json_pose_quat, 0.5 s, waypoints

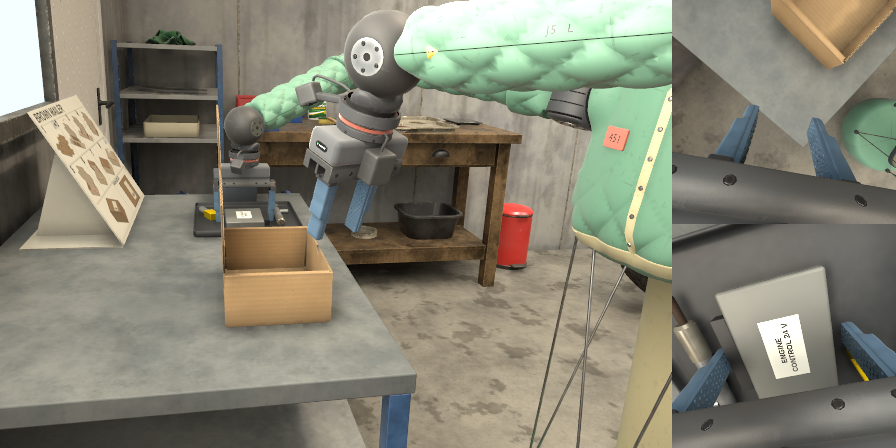R 805 -454 878, 0 0 -100, 99 -12 0, 110. L 807 211 1051, 13 -28 -95, -92 -40 -1, 50. Base. Camera 1026 854 1248, -31 -91 -28, -95 31 4
{"right": {"position": [0.805, -0.454, 0.878], "rotation": [0.000, -0.747, -0.665, 0.001], "gripper": 0.110}, "left": {"position": [0.807, 0.211, 1.051], "rotation": [0.080, 0.825, -0.544, 0.134], "gripper": 0.050}, "base": [0.000, 0.000, 0.000]}

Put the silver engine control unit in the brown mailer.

{"right": {"rotation": [0.002, -0.747, -0.665, 0.001], "gripper": 0.088}}
